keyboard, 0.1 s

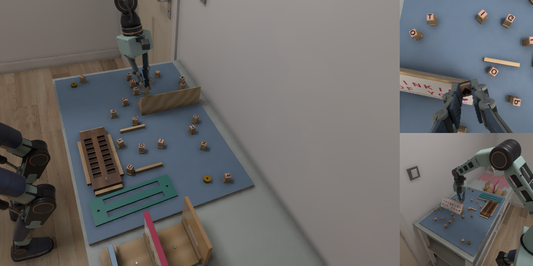R -124 632 820, 20 97 -17, -64 0 -77, 17. Base. Camera 781, 8 72 69, 99 -11 0

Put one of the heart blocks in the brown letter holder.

> a9 f1 s25 e10 x6
